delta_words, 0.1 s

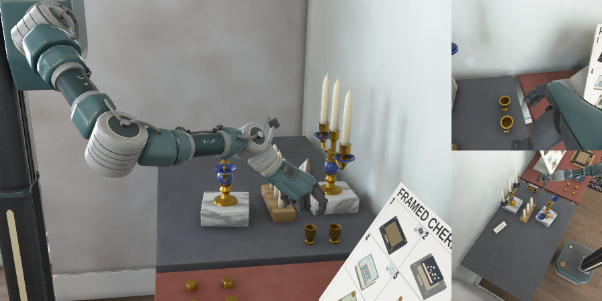R 183 550 1124, 20 91 36, 87 0 -49, 68, tips 15 5 125, 23 89 126, 6 88 125, -10 40 66, -21 39 59. Base. Camera 671, 0 34 94, 100 1 0

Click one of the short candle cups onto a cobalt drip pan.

R right 8 down 24 away 5 cw 2 open 1t500500500i500500500m500500500l501500499
